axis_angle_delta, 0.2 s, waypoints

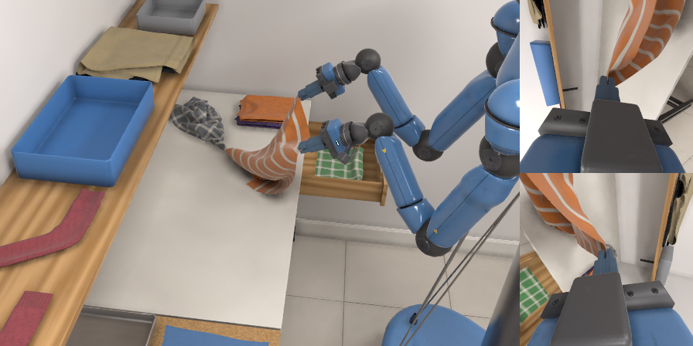R 633 -239 1081, 80 19 -56, 55 13 83, 2. L 564 9 1066, 88 2 -48, -48 -1 -88, 2. Base. Camera 263 1408 2083, 23 -75 -62, -95 -31 2

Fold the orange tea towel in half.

right position: -1.3 0.9 3.0; rotation: 0.31 -0.95 0.00 2.0; gripper: 0.0
left position: -0.6 1.2 3.6; rotation: -0.09 -0.59 0.80 1.9; gripper: 0.0
base: 0.0 0.0 0.0
